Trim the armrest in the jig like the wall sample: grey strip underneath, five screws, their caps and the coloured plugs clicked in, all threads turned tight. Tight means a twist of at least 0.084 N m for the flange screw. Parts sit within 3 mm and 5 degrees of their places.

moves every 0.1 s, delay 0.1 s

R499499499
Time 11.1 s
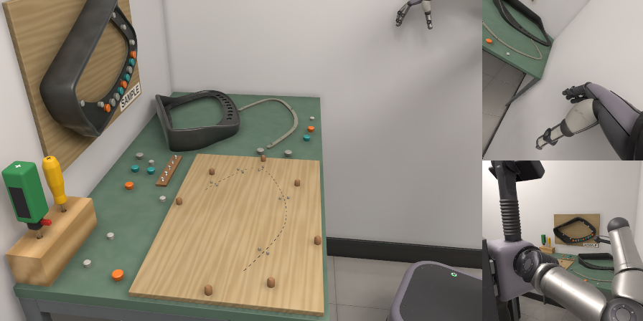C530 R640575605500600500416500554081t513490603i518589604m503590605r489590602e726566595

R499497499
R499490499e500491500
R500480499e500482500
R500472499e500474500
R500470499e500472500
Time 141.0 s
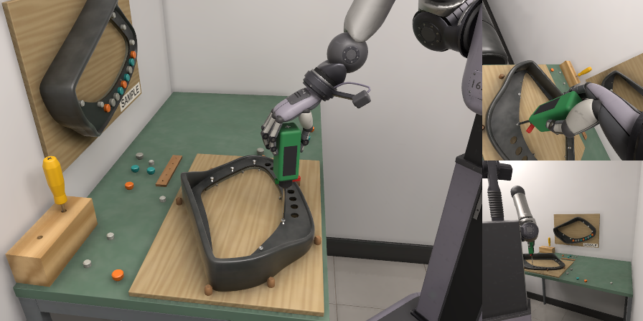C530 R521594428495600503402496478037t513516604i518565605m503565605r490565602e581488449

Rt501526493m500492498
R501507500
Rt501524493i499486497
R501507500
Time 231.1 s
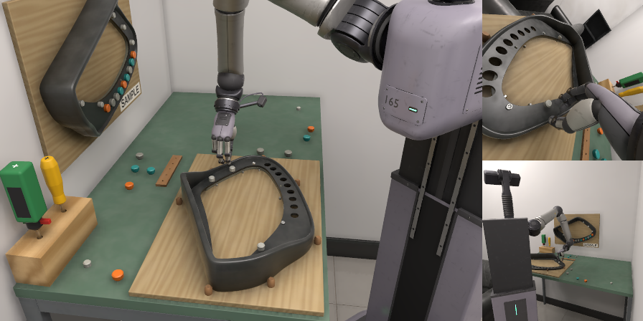C530 R489632489500600500472501404020t512523605i520556606m505555605r492534555e501519487

R488499516500524501500
R487500516500523500500
R486500517500523500500
R486500518500524500500
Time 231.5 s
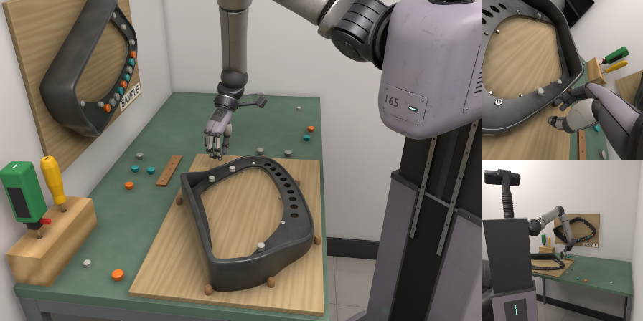C530 R485632494500600500447500415020t512523605i520556606m505555605r492534555e502519491

R486500518500524500500
R486500518500524500500
R485499518501524501500e505500508
R485500519501524501500e505500508
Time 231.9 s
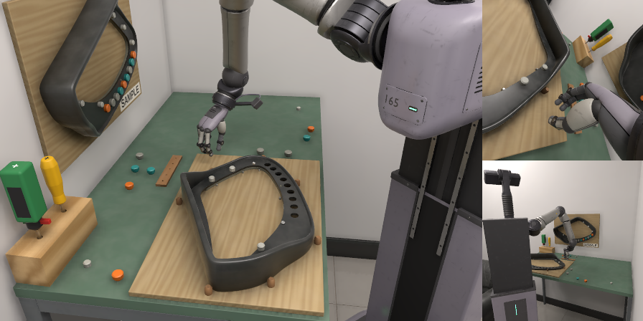C530 R480632501500600499426500433020t512523605i520556606m505555605r492534555e503519493

R485500519501523500500e505500507
R485500518500523500500
R485499518500523500500
R485499518500524501500
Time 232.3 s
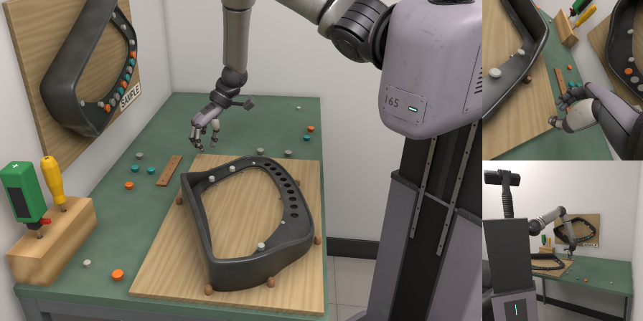C530 R474632507500600500410500456020t512523605i520556606m505555605r492534555e505519496

R485499518500524501500
R486500518500524500500
R486500518500523500500
R486500518501524500500
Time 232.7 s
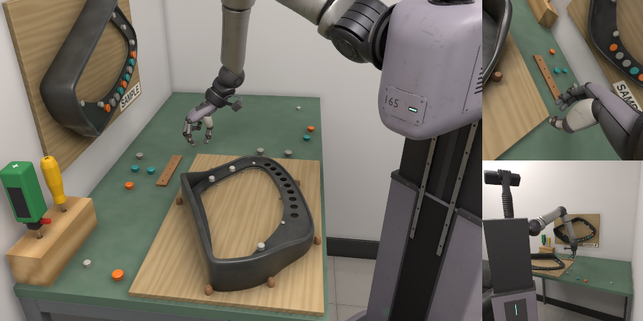C530 R469632514500600500402500482020t512523605i520556606m505555605r492534555e505520497

R485500518501524500500
R485500518500524500500
R485499518500523500500
R486499518500523500500
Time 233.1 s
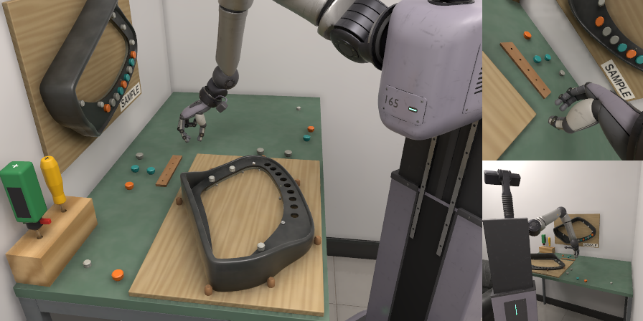C530 R464632520500600500401500510020t512523605i520556606m505555605r492534555e505521496

R487499516501521500500
R489499513501517501500
R492499509501512501500
hold
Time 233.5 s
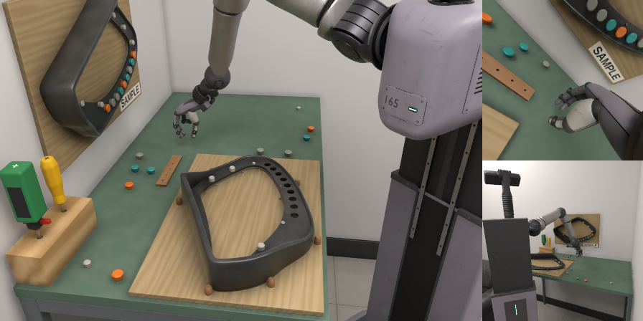C530 R459632526500600500406500535020t512523605i520556606m505555605r492534555e503522494

hold
hold
R501499500500500500500
hold
hold
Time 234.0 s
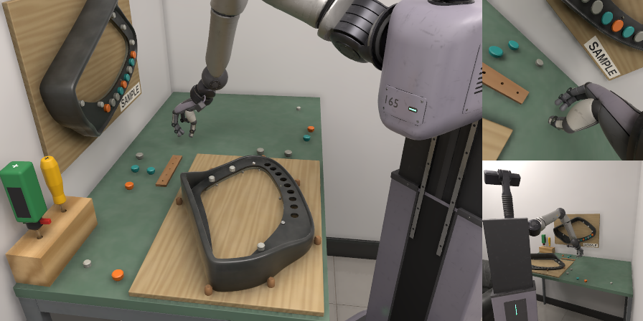C530 R458632527500600500408500540020t512523605i520556606m505555605r492534555e502523493

B499500499
B493499491
B481497477
B467495461
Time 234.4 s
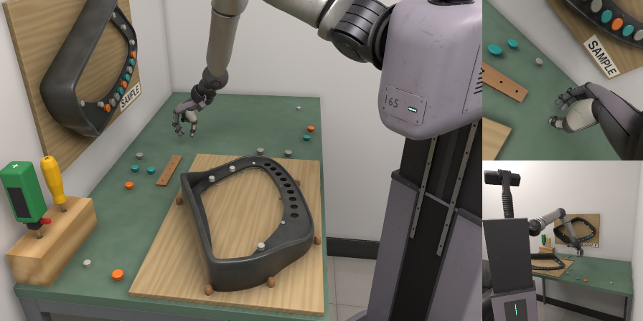C530 R459633529500600500409500541020t512523605i520556606m505555605r492534555e503523495

B456495447
B448494437
B443494431
B442494430
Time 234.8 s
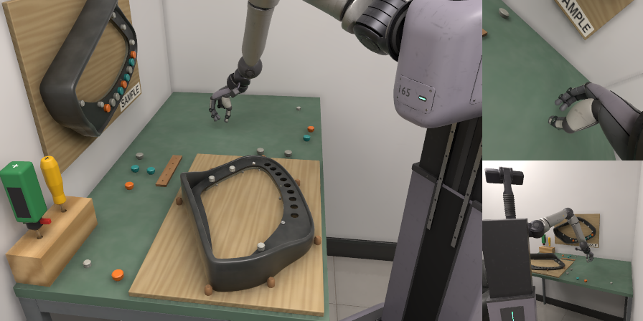C530 R488633559500600500416500554020t512523605i520556606m505555605r492534555e526523518

R500499498 B446495433
B453495442
B462495453
B474497468
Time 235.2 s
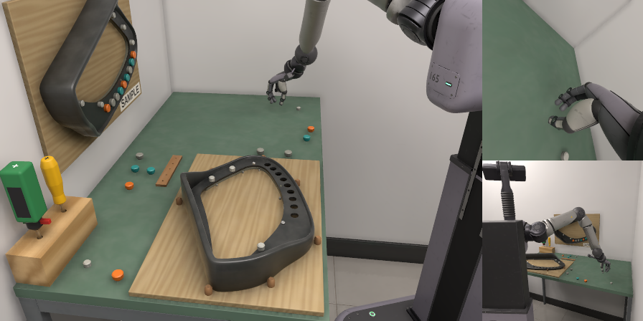C530 R533632591499600500427500569020t512523605i520556606m505555605r492534555e562523544

B488499485
hold
hold
hold
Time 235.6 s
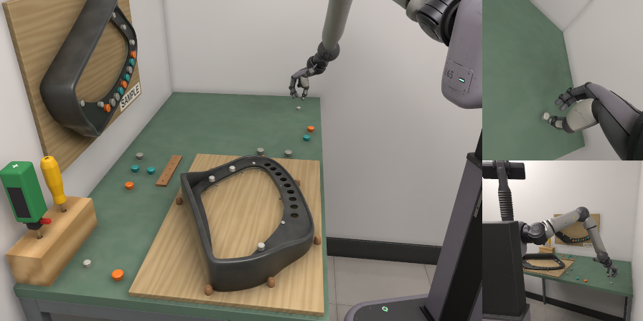C530 R548632598499600500432499573020t512523605i520556606m505555605r492534555e574523550

hold
hold
hold
hold
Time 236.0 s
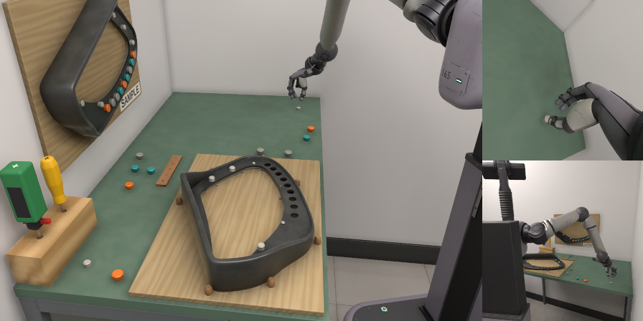C530 R547633598500600500432500573020t512523605i520556606m505555605r492534555e574523550

R503504502500501500500
R506509504500502500500
R506513504
R504514502
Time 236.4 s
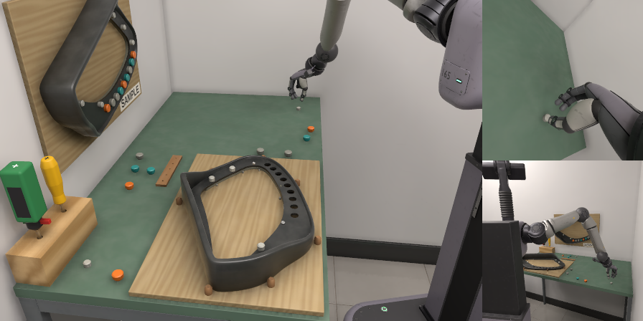C530 R548634599500600500432500574020t512523605i520556606m505555605r492534555e574524550

R501510500
hold
R500501499
hold
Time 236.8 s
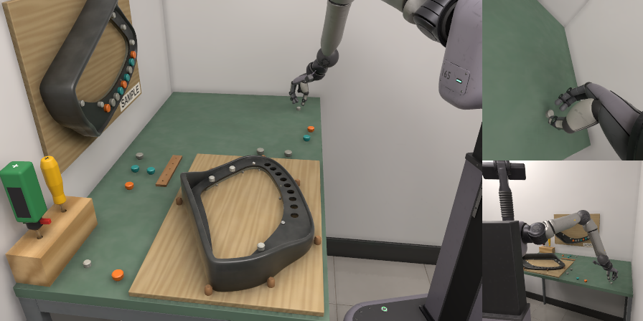C530 R549638600500600500433500574020t512523605i520556606m505555605r492534555e574528552

hold
R500504500
R500509500
R501513500
R501513500
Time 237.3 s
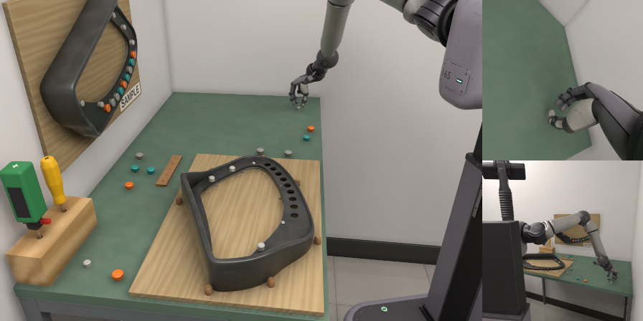C530 R549639600500600500433500574020t512523605i520556606m505555605r492534555e574529552

hold
R500503500
R501501499500501500500
hold
